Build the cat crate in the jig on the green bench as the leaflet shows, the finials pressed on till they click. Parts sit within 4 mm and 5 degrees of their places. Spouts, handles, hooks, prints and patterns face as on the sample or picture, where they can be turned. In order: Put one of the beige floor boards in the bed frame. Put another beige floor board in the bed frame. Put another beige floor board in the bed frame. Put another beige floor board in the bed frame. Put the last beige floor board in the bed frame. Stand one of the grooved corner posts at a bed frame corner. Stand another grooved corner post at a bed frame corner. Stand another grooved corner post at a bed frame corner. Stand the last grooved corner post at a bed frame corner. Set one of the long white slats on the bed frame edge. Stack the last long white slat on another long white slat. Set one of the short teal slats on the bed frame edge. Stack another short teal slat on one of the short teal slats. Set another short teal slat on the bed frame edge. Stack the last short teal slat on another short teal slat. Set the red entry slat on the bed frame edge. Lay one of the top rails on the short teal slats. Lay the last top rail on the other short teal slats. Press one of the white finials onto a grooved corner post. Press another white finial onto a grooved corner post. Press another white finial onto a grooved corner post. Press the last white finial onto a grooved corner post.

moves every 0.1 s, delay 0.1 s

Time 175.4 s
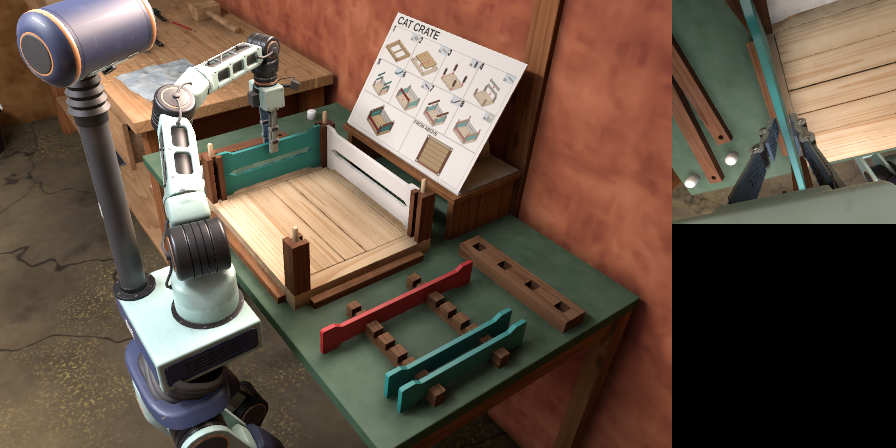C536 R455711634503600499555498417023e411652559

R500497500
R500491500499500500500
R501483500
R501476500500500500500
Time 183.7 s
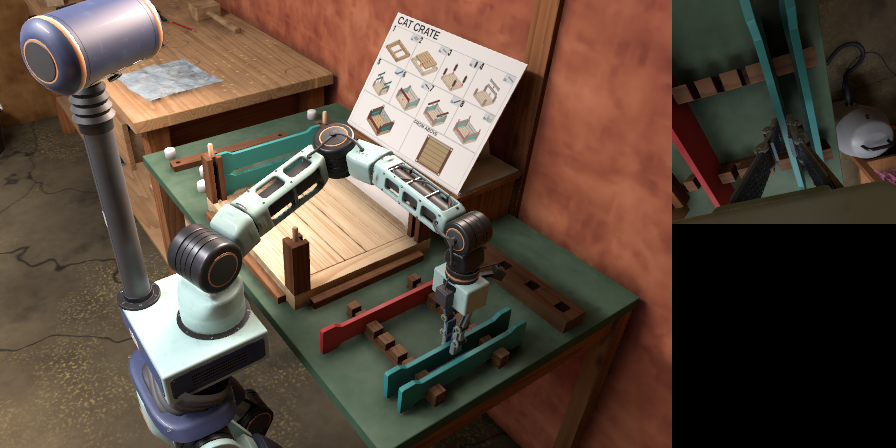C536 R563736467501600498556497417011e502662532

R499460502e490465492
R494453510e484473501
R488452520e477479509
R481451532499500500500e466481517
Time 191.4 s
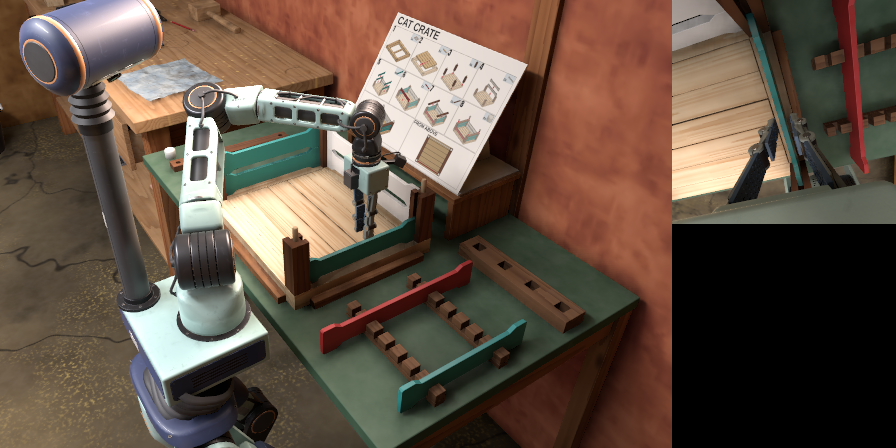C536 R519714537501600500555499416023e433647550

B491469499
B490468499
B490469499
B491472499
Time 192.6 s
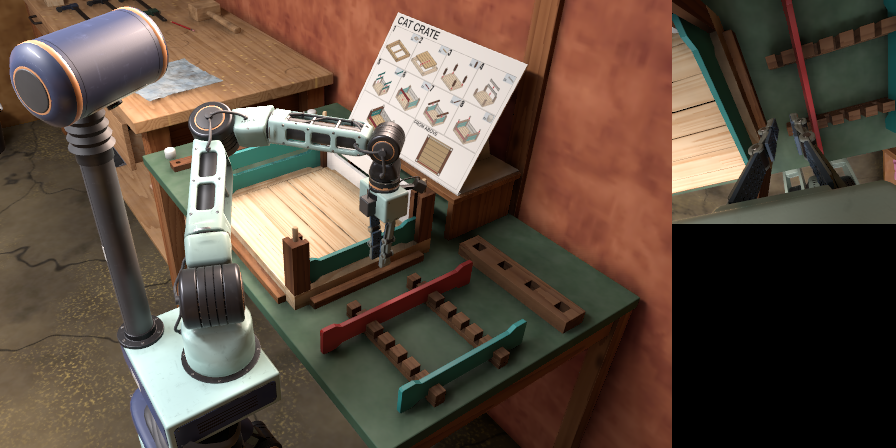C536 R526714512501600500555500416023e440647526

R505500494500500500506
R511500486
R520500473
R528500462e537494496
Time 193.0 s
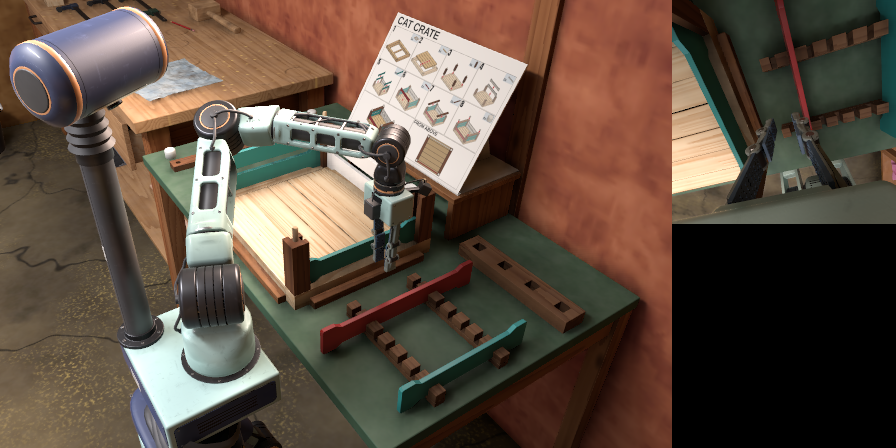C536 R530715508501600500555500416029e443646526

R535499455e546495494
R537500452499499500500e549494490
R537500451e550493486
R537500452e549496484
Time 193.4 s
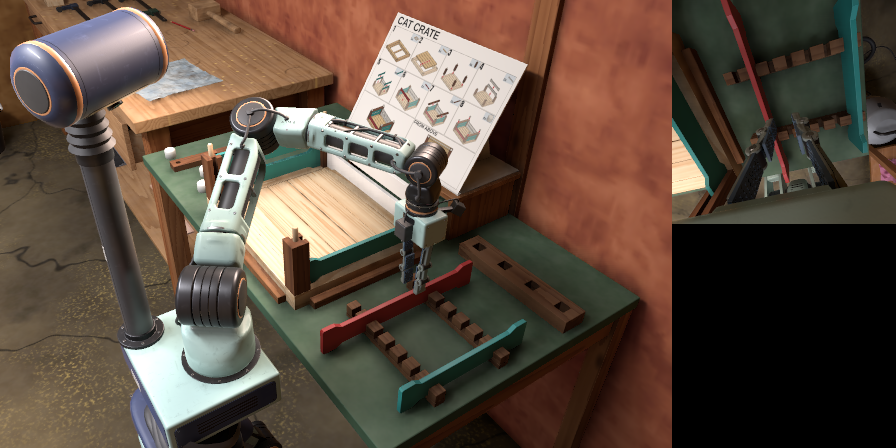C536 R545714488500600500555500417029e462643523

R538500452499500499500e549498481
R536503453e547501479
R532514457e543506480
R527526463e538511483
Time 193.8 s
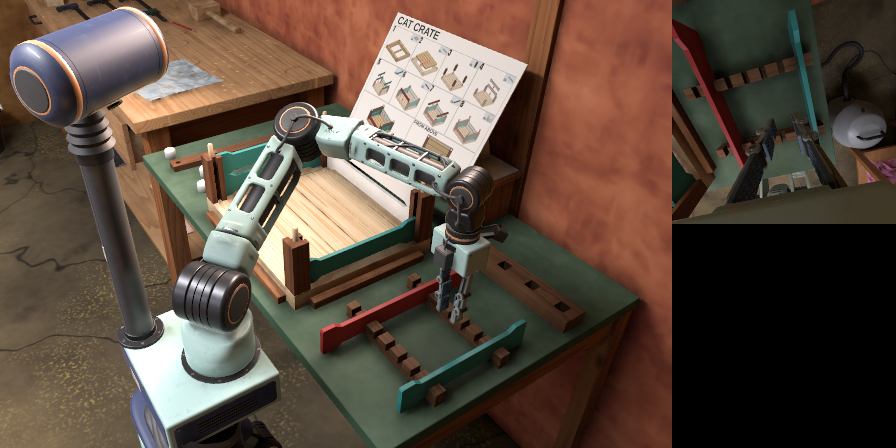C536 R561716467500600499555499417029e485642514

R519536475e528515490
R510539487e516517498
R503536496e508516503
R500528500e503513505
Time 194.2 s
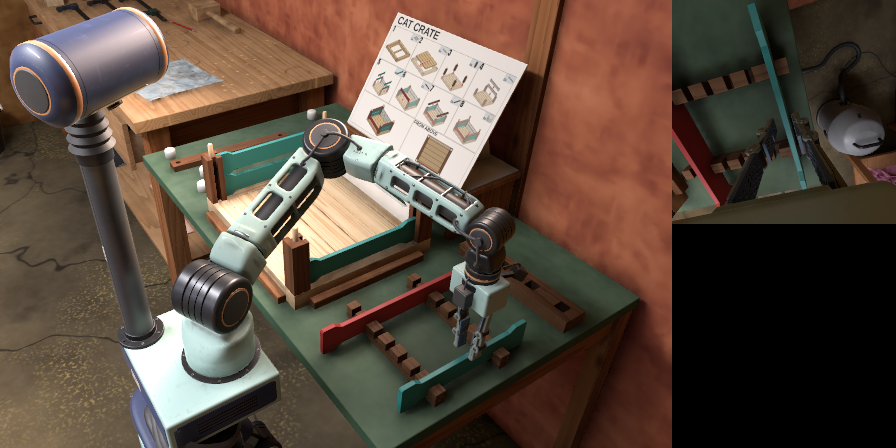C536 R569731458500600499555499417029e498648509

R499518501
R500510501
hold
hold
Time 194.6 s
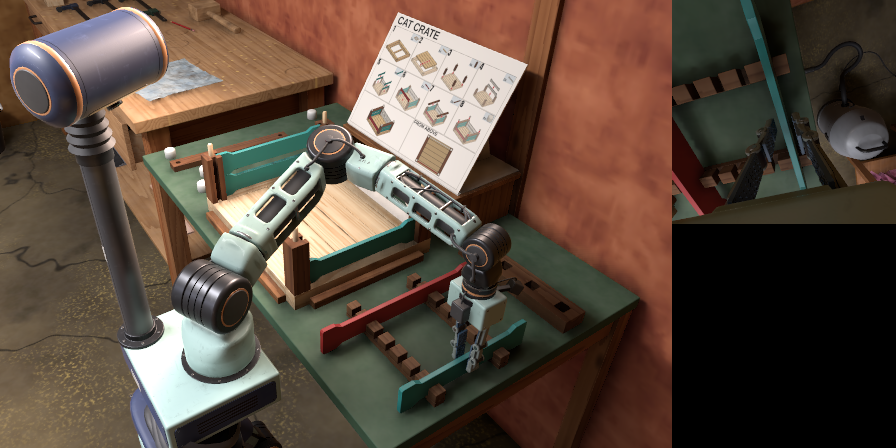C536 R569738458501600499555498417029e500652510

hold
R500500500
hold
hold
R500500500500500500471
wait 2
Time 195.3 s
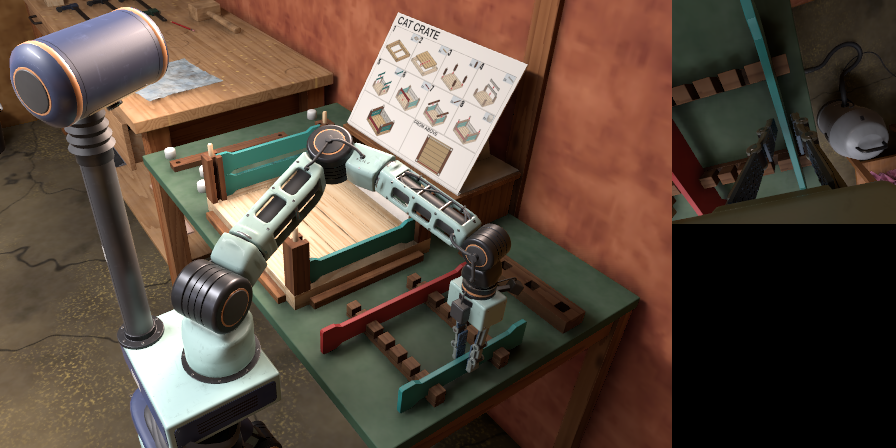C536 R569738458501600498555498417023e500652510

hold
hold
hold
R500496500
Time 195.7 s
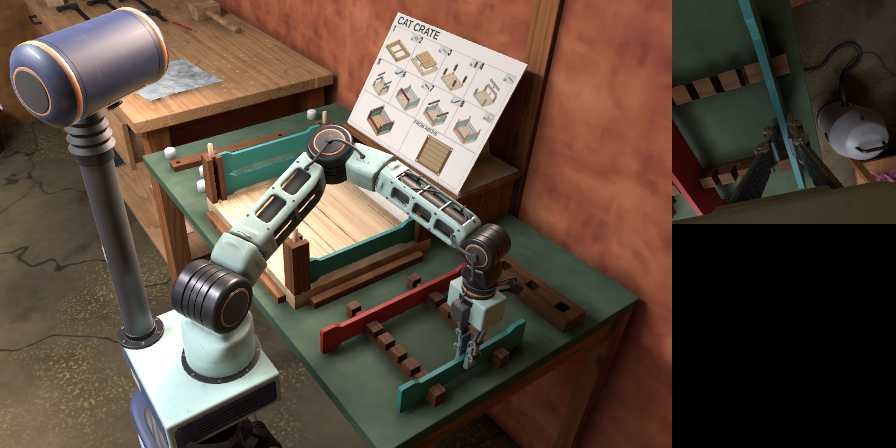C536 R569738458501600498555498417010e500652510

R500489500
R500476500
R499462501
R495452507e486480499
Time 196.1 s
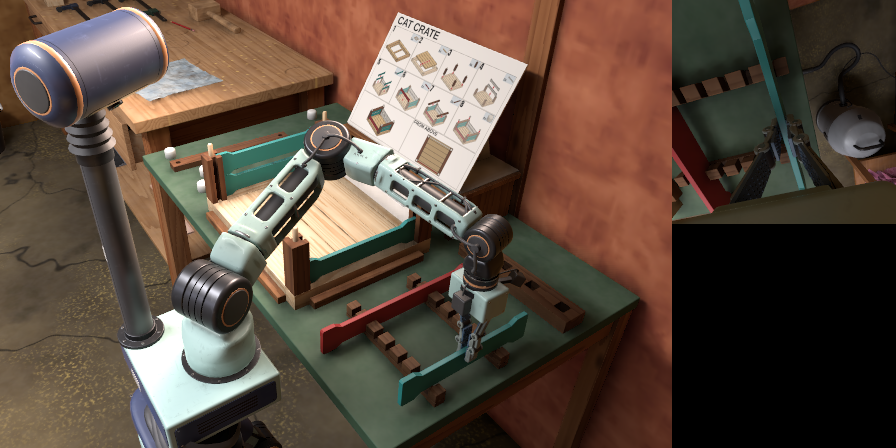C536 R569730458501600498555498417010e499649509

R489448518501500500500e478480503
R482447532502500501500e469479507
R474448542e461480510
R470448549502500502500e457481510
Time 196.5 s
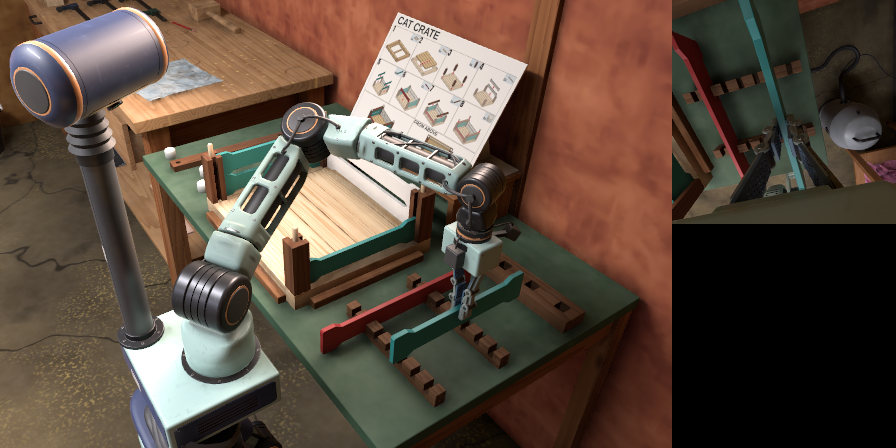C536 R562708468501600500555499417010e489640510

R468448553502499502500e457483508
R468448553503499502500e460485505
R468449554503500502500e460478496
R467456554503500503500e459470485
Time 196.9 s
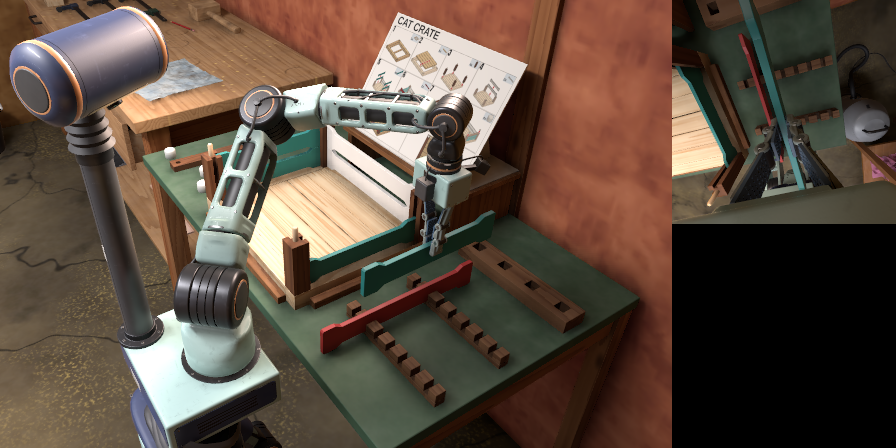C536 R548685490500600503555502417010e470633514

R467468553503500503500e463477486
R468481554503500502500e466484489
R468493554e469491494
R468501552502500502500e473500502
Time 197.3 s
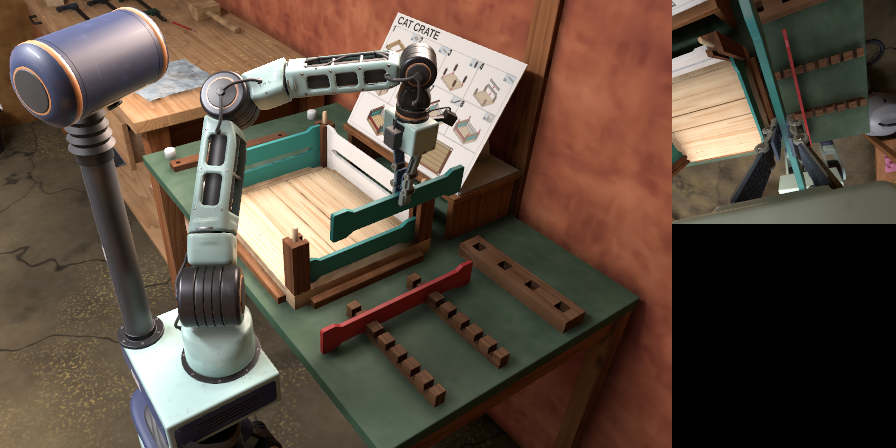C536 R534673513497600506555506417010e453623509

R468507552503500502500e476507507
R473515545e479511509
R479526535502500501500e482513510
R486531523e487513510
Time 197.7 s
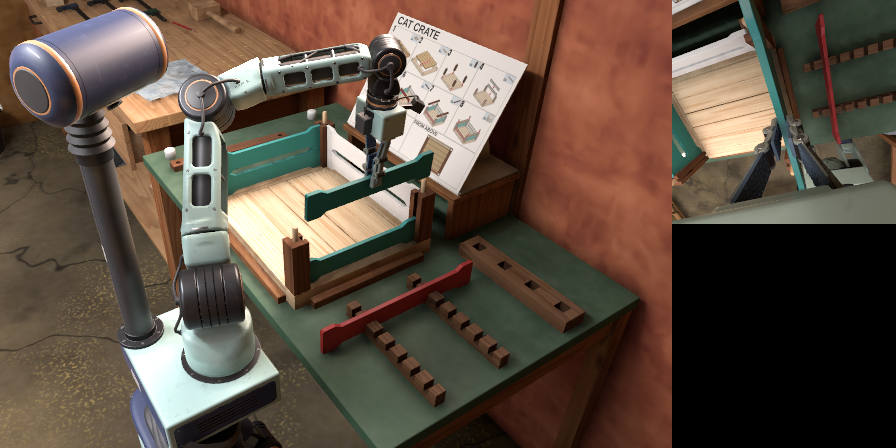C536 R521678533496600508555509417010e441626512

R493530511e492510508
R498522503e496507505
R500513500e499504503
R500506500
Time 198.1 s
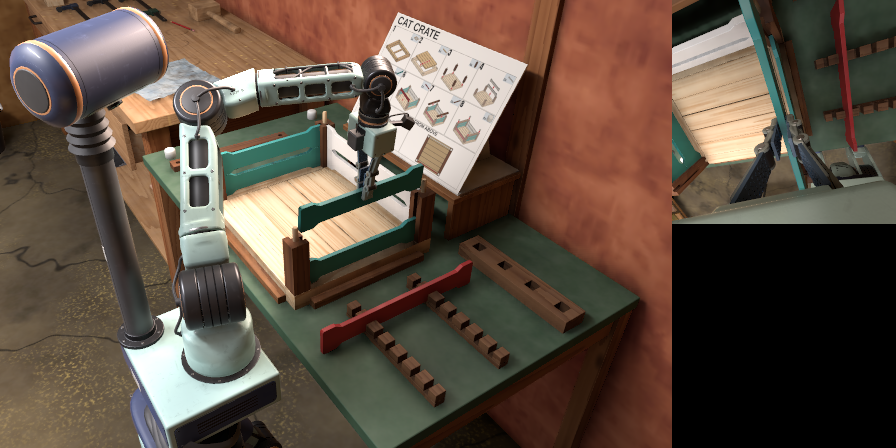C536 R518689538495599510555511417010e437630515

R500502500
hold
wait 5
R501504500501500501500
R502508499501500502500
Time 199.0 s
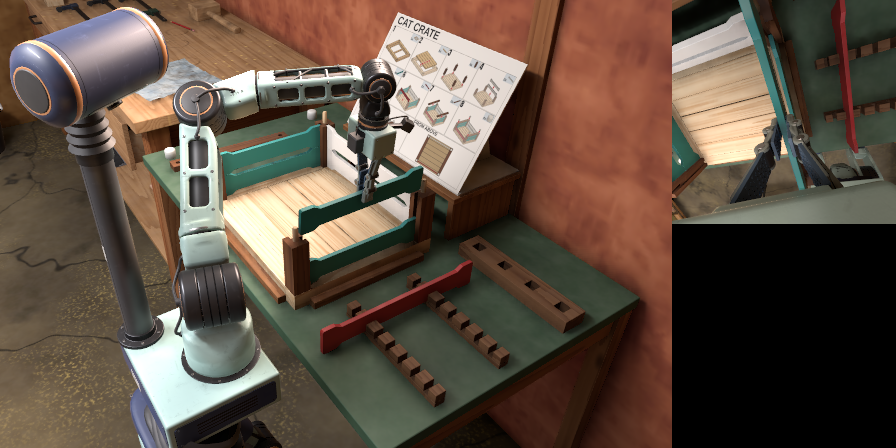C536 R518690538495599510555511417010e437631515

R502507499
R501505500
R500503500
R501502499
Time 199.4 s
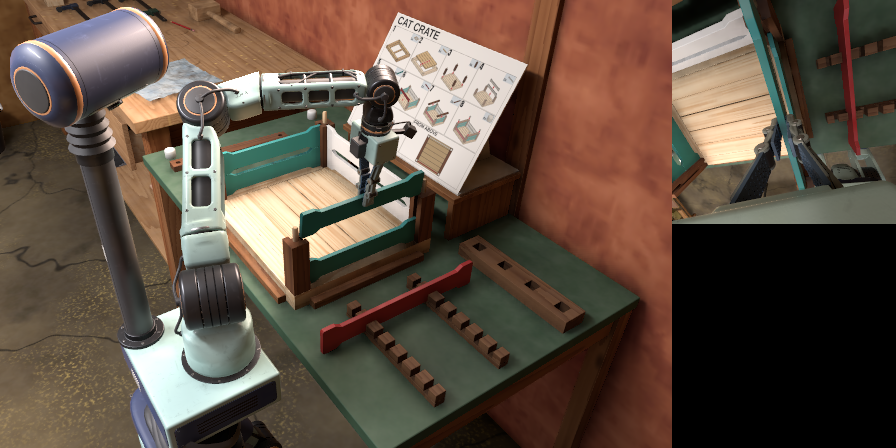C536 R519693538493599511555512417010e438631516

R501501499499500499500
R500501499498500499500
R499503501496500498500
R498505502494500496500
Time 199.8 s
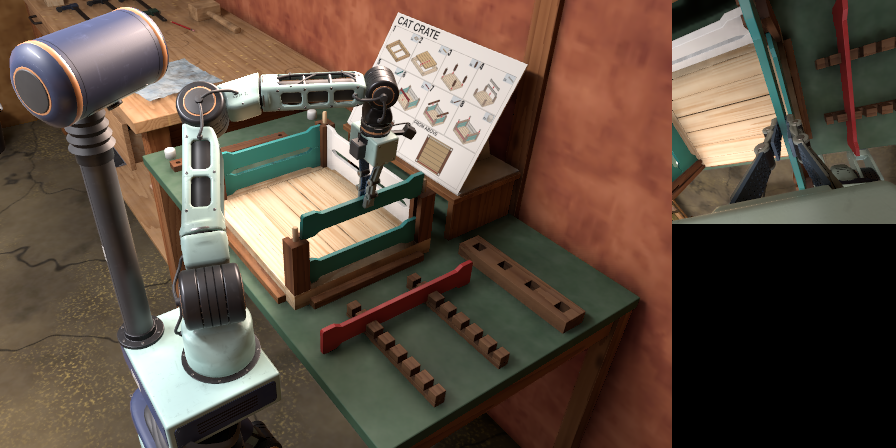C536 R519694538494599509555511417010e438632516

R498509503494500496500
R498514503495500497500
R499520501e494514508
R499526500499500499500
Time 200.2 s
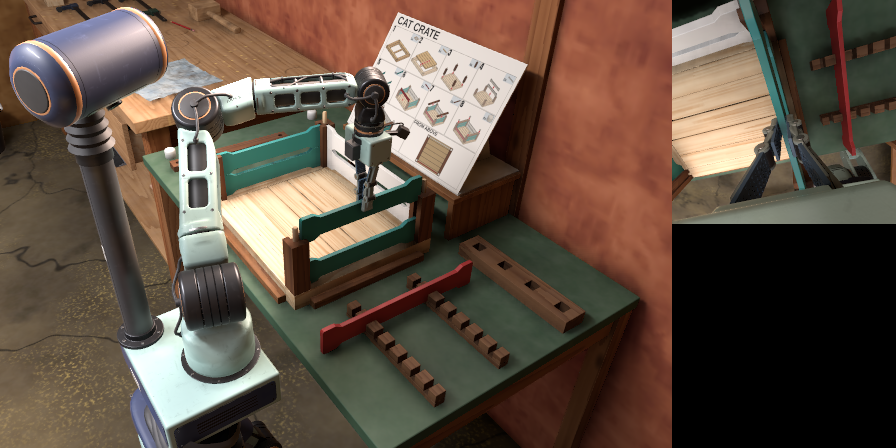C536 R518698539500600501555501417010e434636519

R500525500
R500522500
R500515500
R500509500
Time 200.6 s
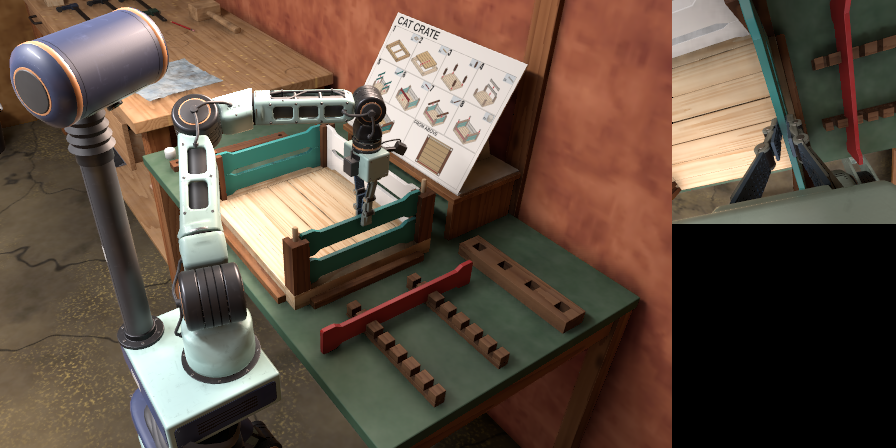C536 R518708539500600500555500417010e433641522

hold
hold
R500501500
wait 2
R500501500500500500519
hold
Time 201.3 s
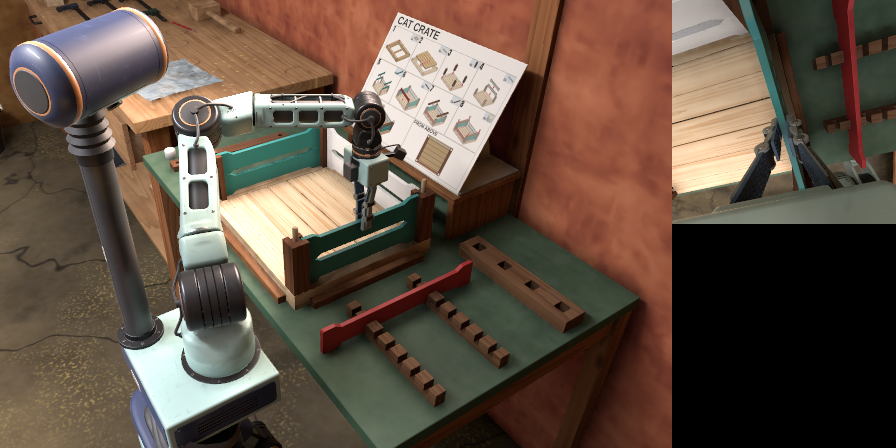C536 R518710539501600500555500417010e433642522

hold
hold
hold
hold
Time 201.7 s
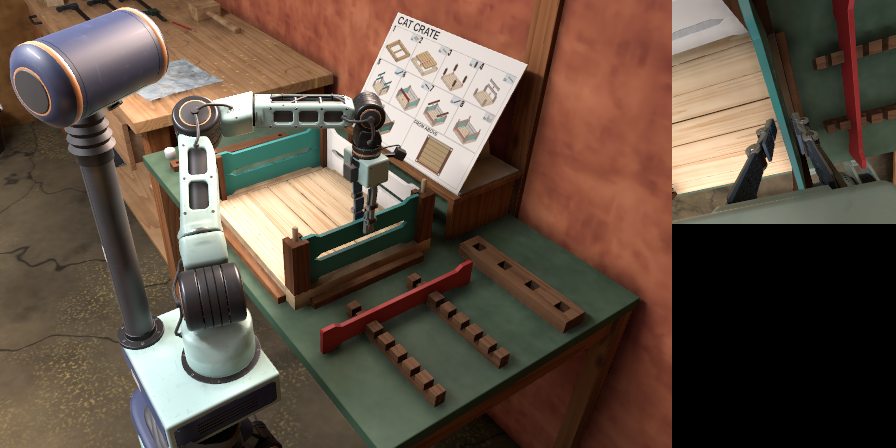C536 R518711539501600500555500417029e433642522

R500497500
R500490500
R501481499
R502472498
R506473491e506490495
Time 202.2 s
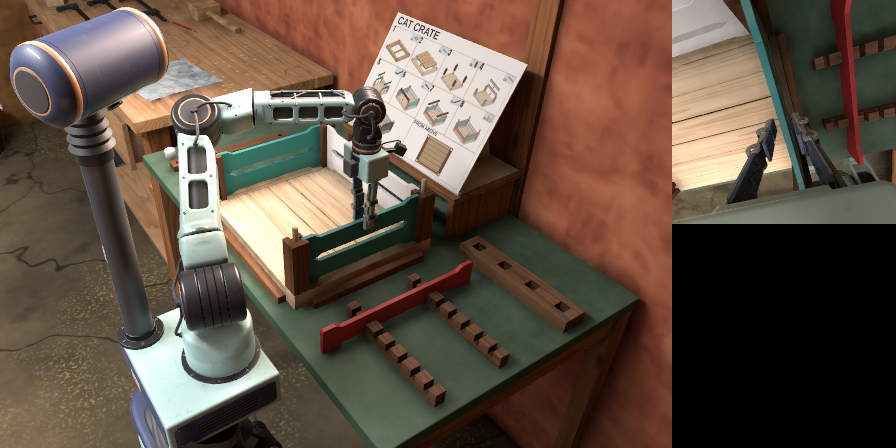C536 R518706539501600500555500417029e433640521

R512482479e510492497
R519496468e514493498
R524509458499500500500e519495499
R527523453e523499501
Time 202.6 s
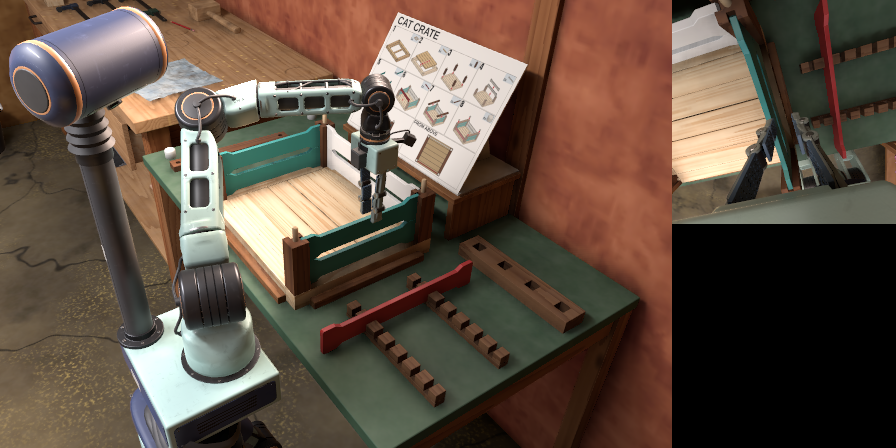C536 R523699530501600500555500417029e437636519

R527537451e527504504
R525545454499500499500e528508506
R521547460e528511506
R515546472e523513507
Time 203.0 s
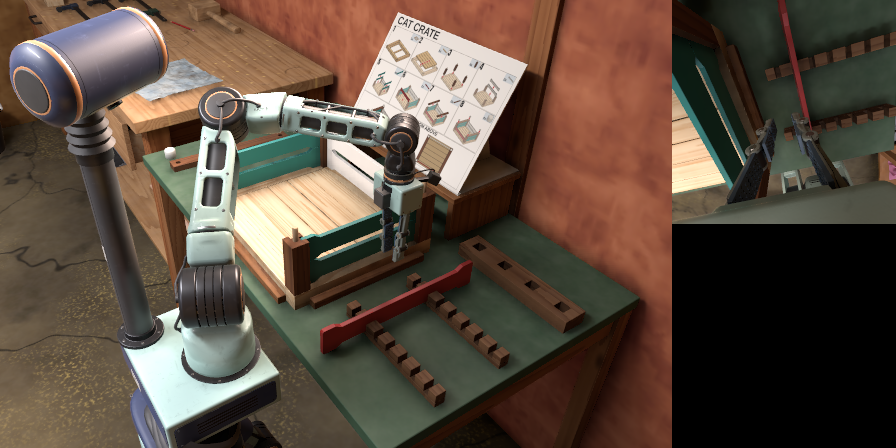C536 R535713510500600500555499417029e449637521

R508544484e516515508
R503538493
R501530498
R500520500
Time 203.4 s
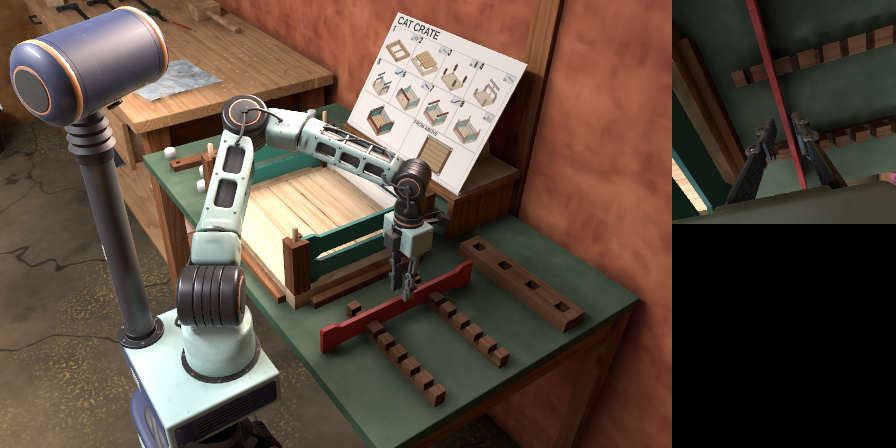C536 R540732502501600499556499417029e457642523

R500512501
R500505500
hold
R500500500
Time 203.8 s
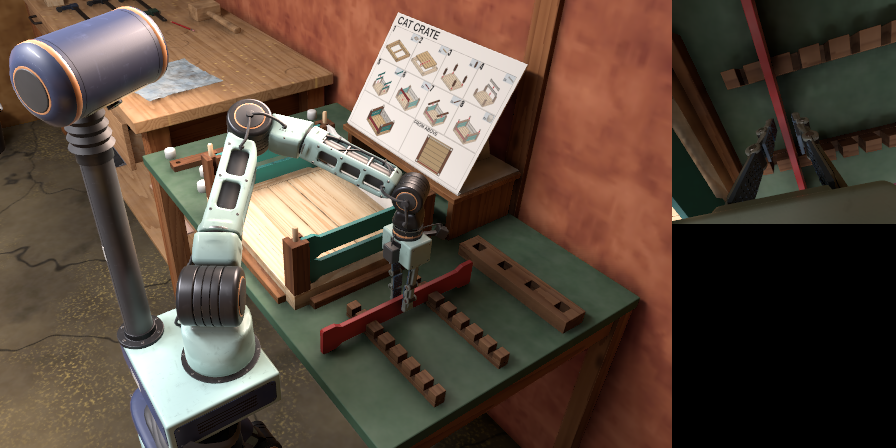C536 R540738502501600499556498417029e458645525

hold
hold
hold
R500500500500500500471
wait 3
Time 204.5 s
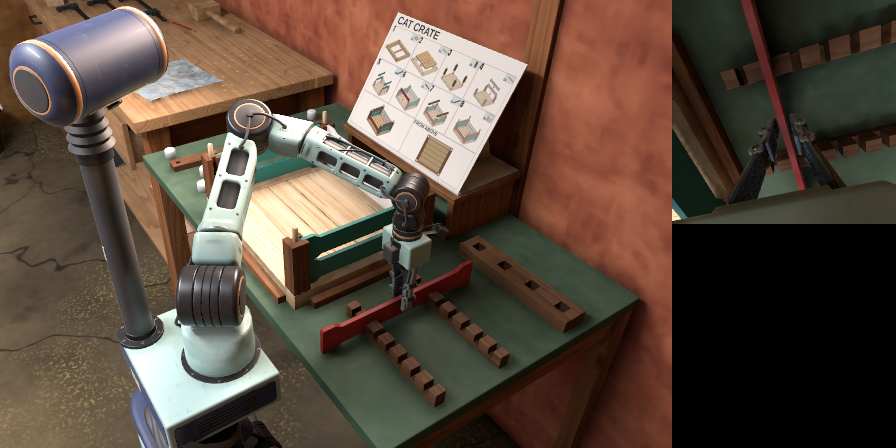C536 R540738502501600499556498417017e458645525

hold
hold
R500496500
R500488500
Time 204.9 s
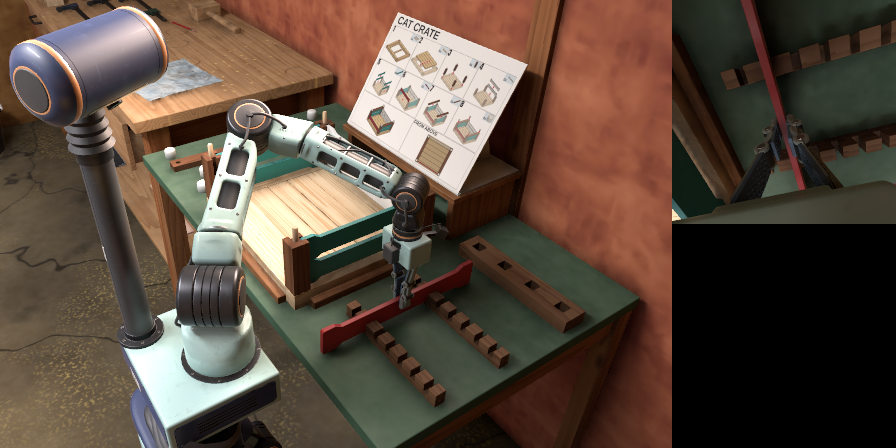C536 R540738502501600499556498417010e458645525

R500475500
R500461500e492487493
R500451501e491484491
R500447500e492482489
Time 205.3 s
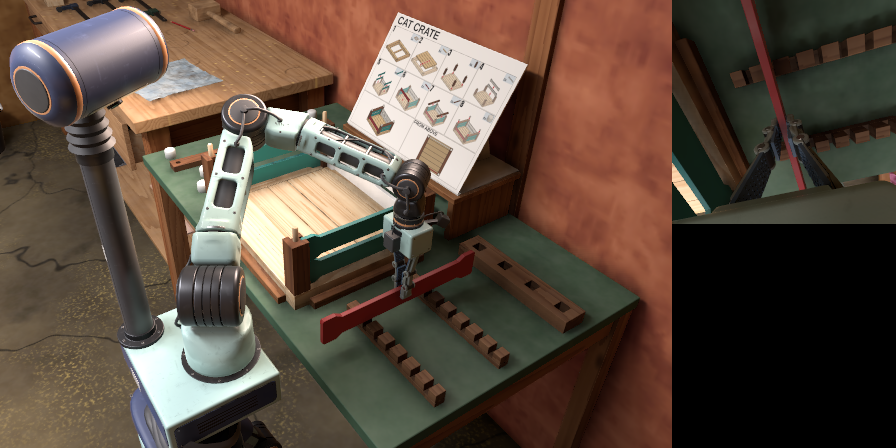C536 R540728502502600499555498417010e456641523

R495447504500497501500e489480488
R486447510501492501500e481479487
R473446519501486501500e469478484
R460447527501480501500e460479481
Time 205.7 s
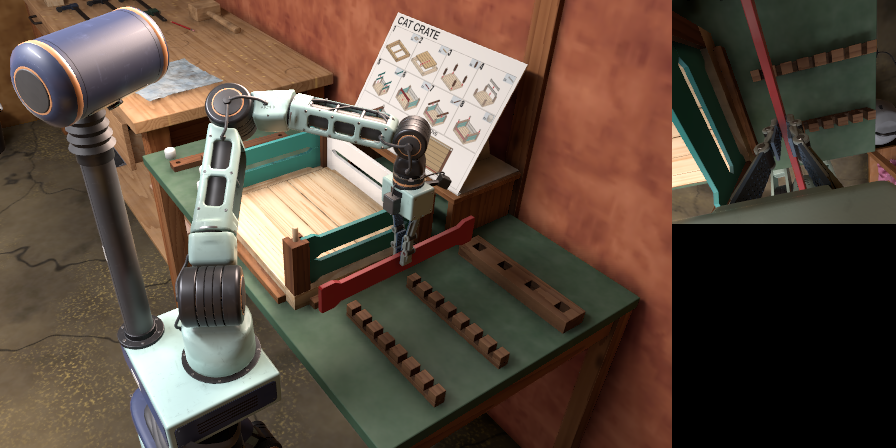C536 R537704504501600500560499420010e450632517

R452446534501476502500e456480478
R448447536501474503500e459481476
R448454536501474503500e465485476
R447464536501474503500e469488478
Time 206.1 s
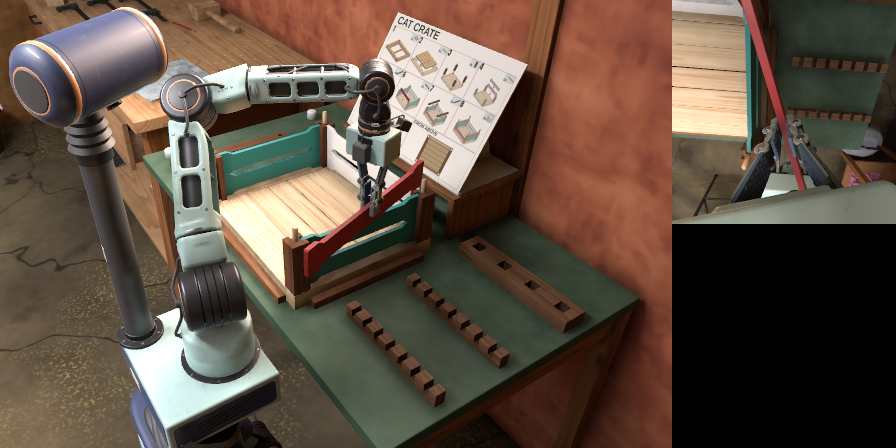C536 R517681517500600501583501444010e432624508

R447478536501474503500e472493481
R446490537501473503500e474497484
R446498538501473504500e476499486
R446501538501473503500
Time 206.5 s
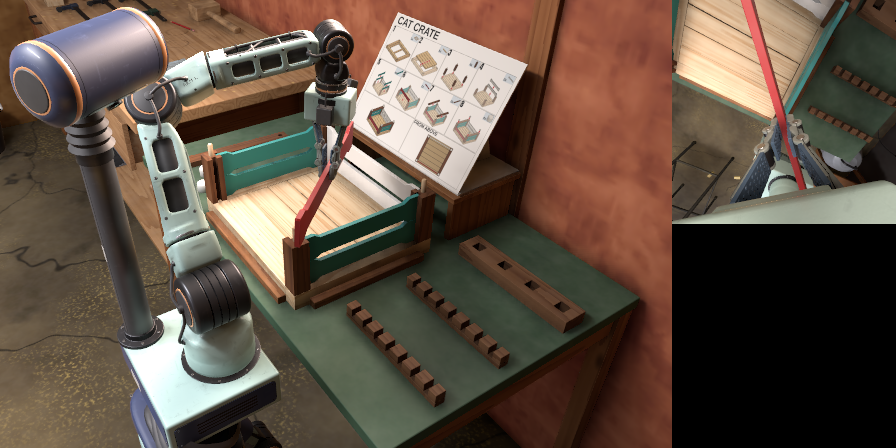C536 R494670531496600501598504479010e418621499

R448501536500474503500e488491480
R446500536500473503500
R448499536500474503500
R449500535500475503500
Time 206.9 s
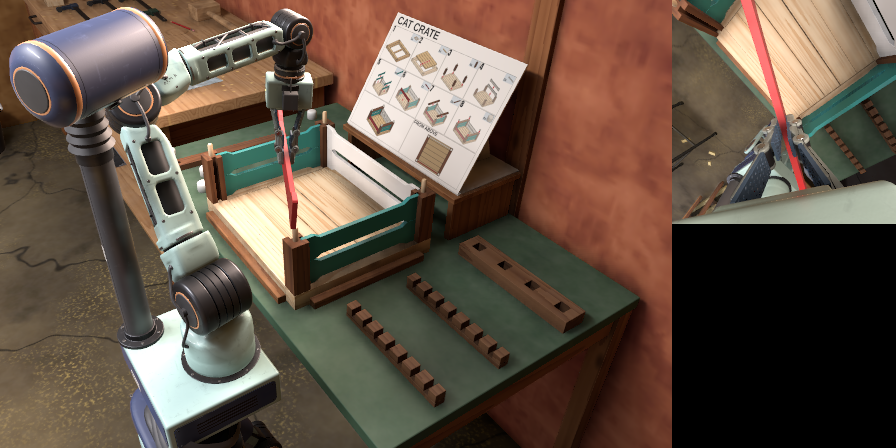C536 R471670547493600497598508520010e412618493

R455505530500478503500
R465513524500482502500
R478523516501489502500e490510506
R490533507501495501500
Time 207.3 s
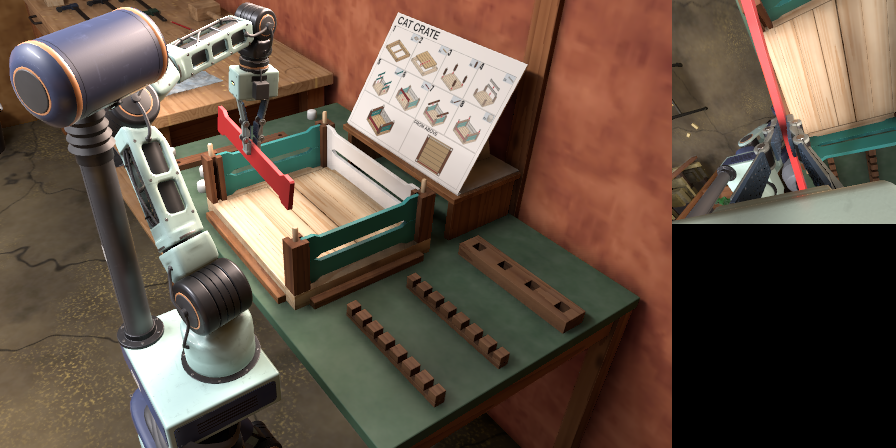C536 R452673560492599493586511551010e410620494

R497535501
R500531500500500500500
R500523500
R500514500
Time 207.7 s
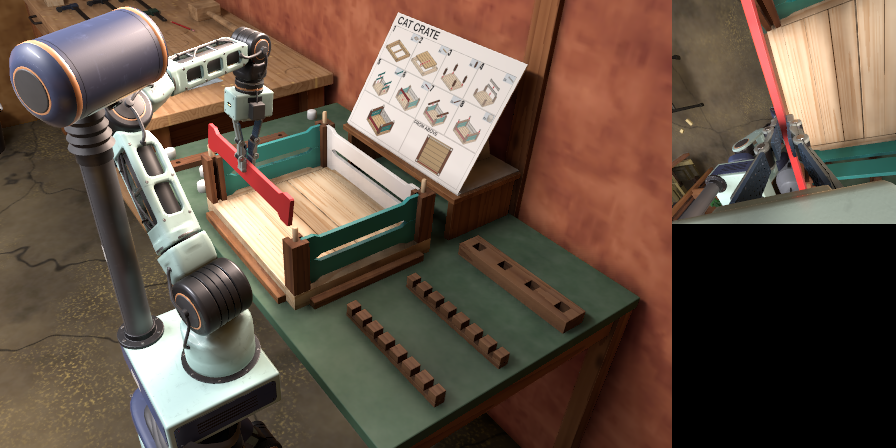C536 R449687562491599494583511555010e406624495

R500506500
hold
hold
hold
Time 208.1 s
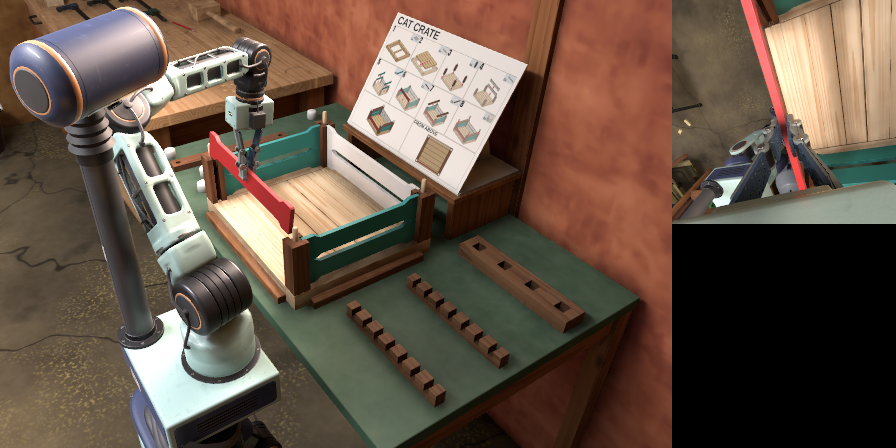C536 R449691562491599493583511555010e405625496

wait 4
Re503496498
Re509489493
R500499499e514483489
Re517482488
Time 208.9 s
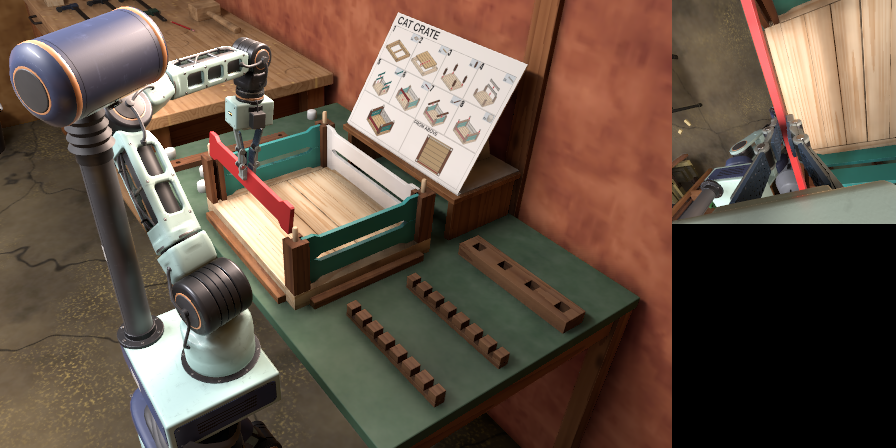C536 R449691562491599493583511554010e406623495

Re517483489
R501502501
R502505500
R501507500
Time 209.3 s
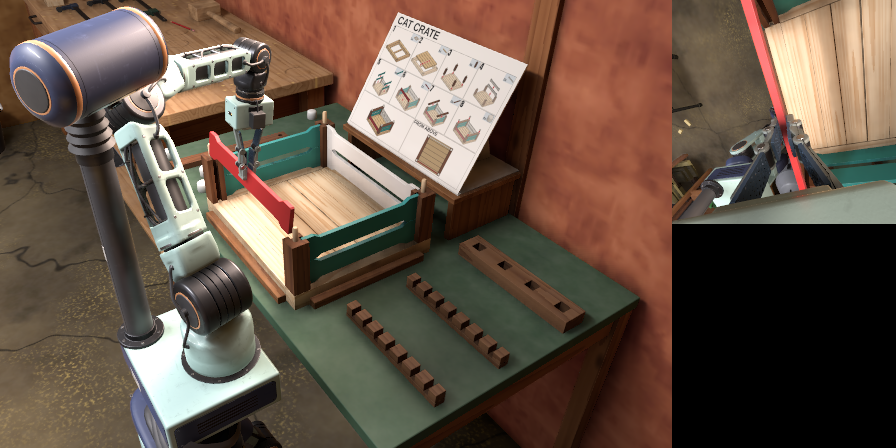C536 R449691562491599493583511554010e413617491

R500505500501500499500
R501503500
R501502500
hold
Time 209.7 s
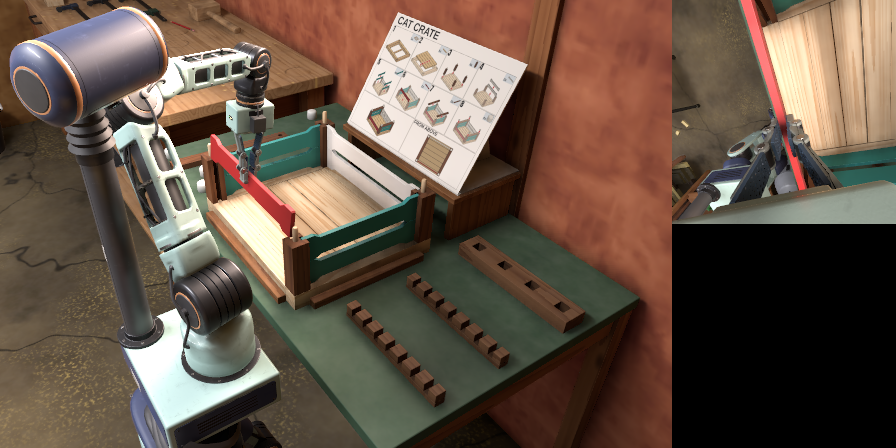C536 R449693562492600494583510555010e412617491

R501502501501500499500
R499504500502500496500
R497505498504500494500
R496508497504500494500
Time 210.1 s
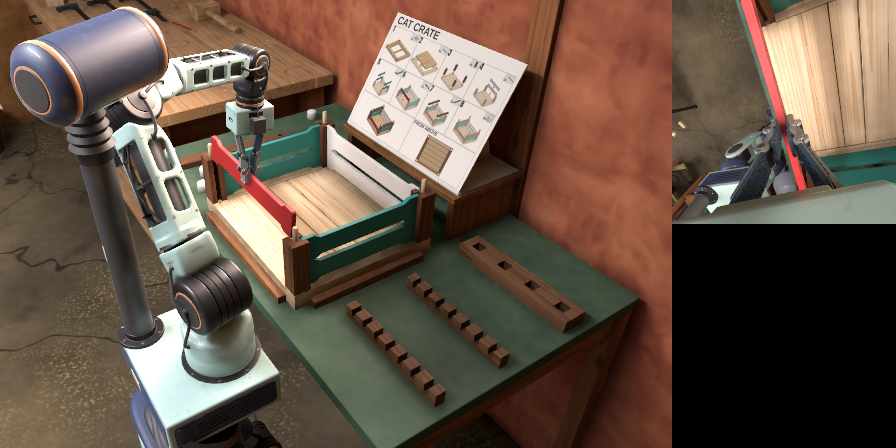C536 R450694562494600496583507555010e411617490

R497511497503500495500
R498520499501500497500
R499530500500500499500
R499537500
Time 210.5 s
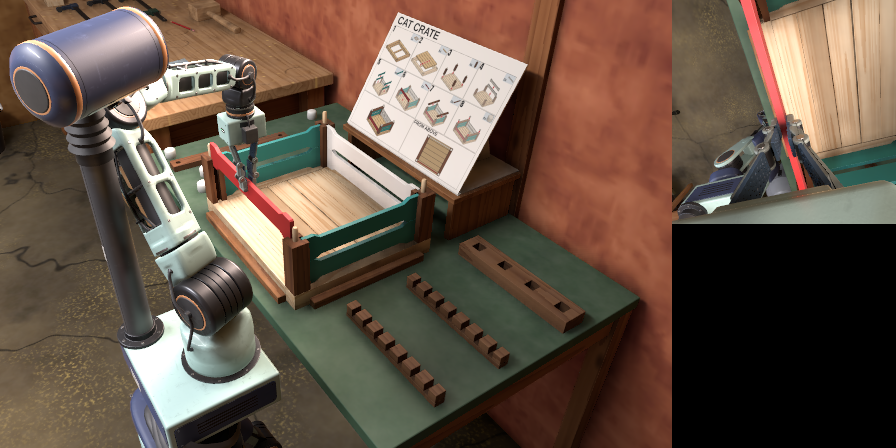C536 R448700561502600501584498555010e405617486

R499540499
R499540499
R499538499
R499531499
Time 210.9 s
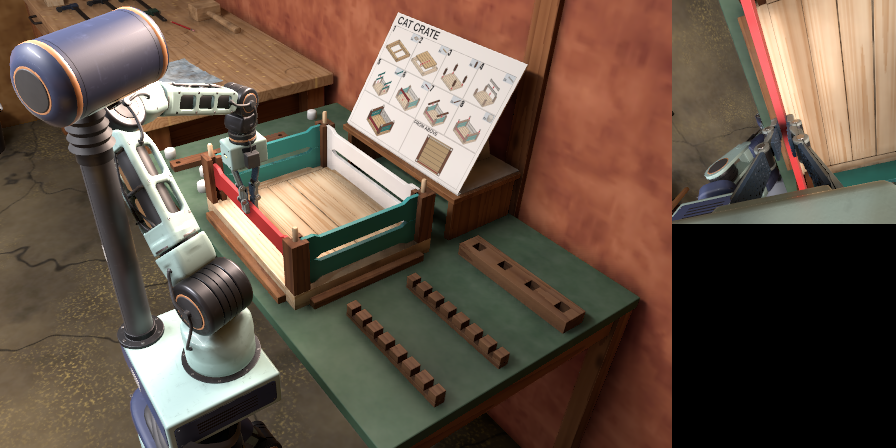C536 R448717561502600500583498555010e403622490

R499523499
R499514499
R499508499
R499504499
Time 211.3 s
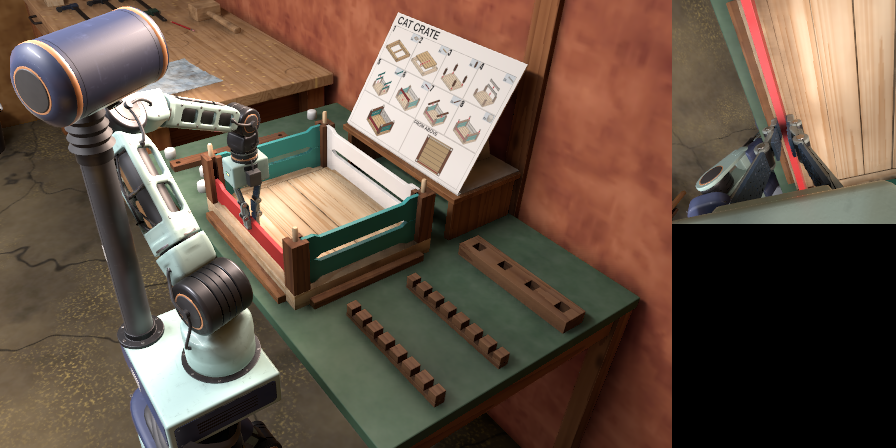C536 R449727561502600501583498555010e402625494

R498502500500500500500
hold
hold
R500500500500500500500
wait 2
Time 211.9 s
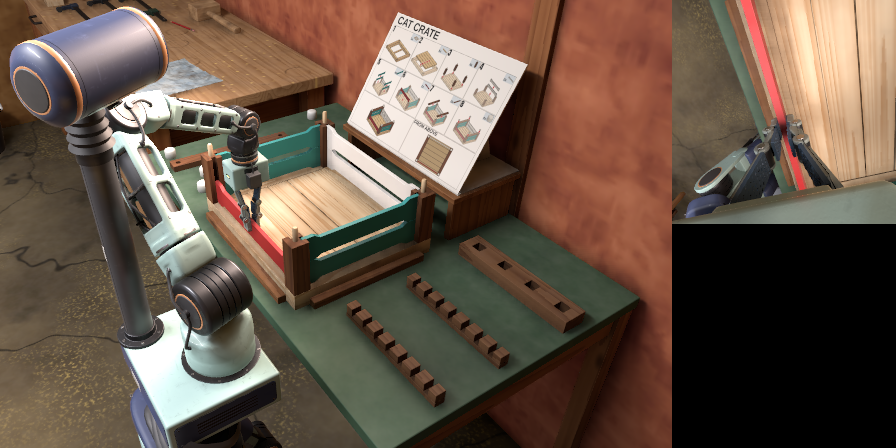C536 R449728561502600501583498555010e402625494

hold
R500500500500500500513
hold
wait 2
R500497500
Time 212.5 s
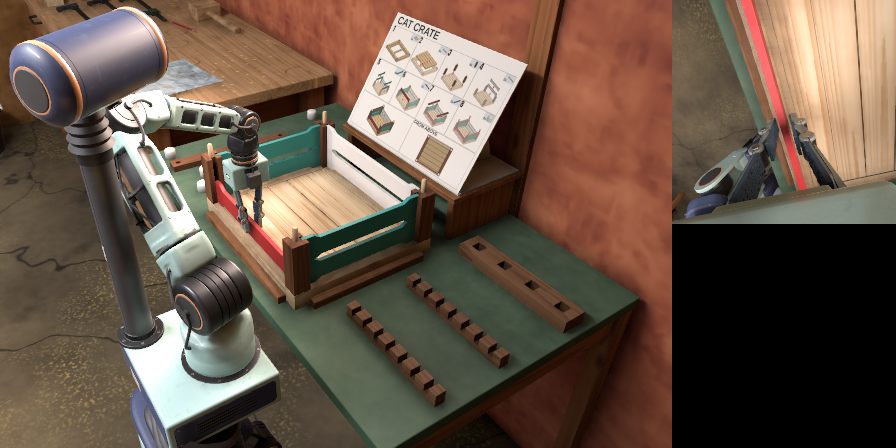C536 R449728561502600501583498555023e402625494

R499487500
R499475500
R500462501
R500454500
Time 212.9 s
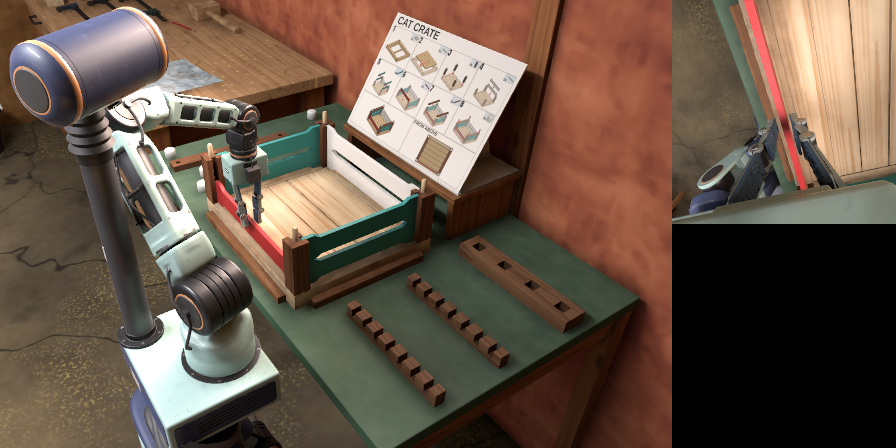C536 R448722561502600501583498555023e403623492

R500450500
R500449500
R500451501e512486488
R500456501
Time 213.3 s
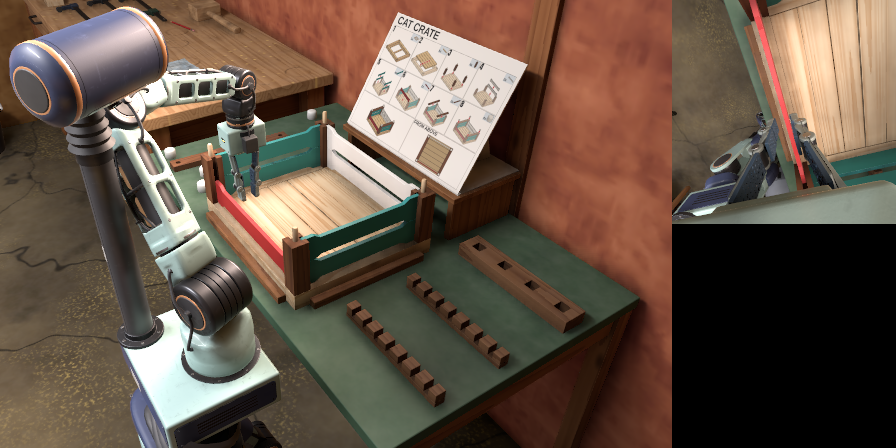C536 R448701561502600501584498555023e406617485

R501466500
R500478500
R500490500
hold
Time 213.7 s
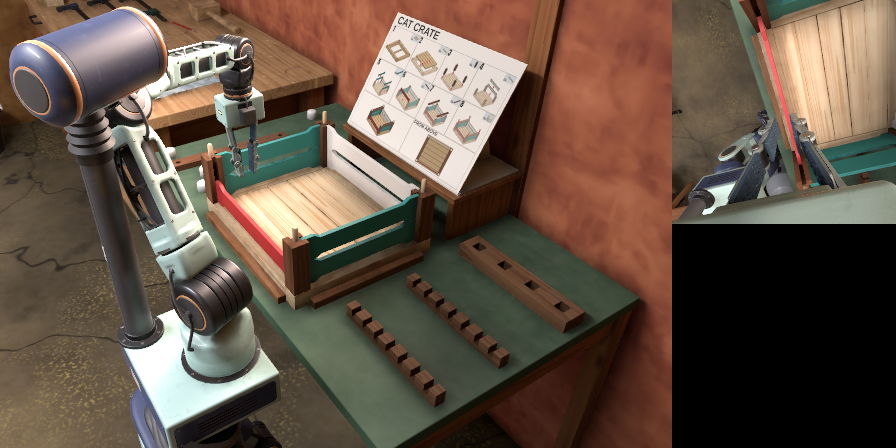C536 R448686561502600501584498555023e410613482

R500501500
hold
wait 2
B500501500
B501504500
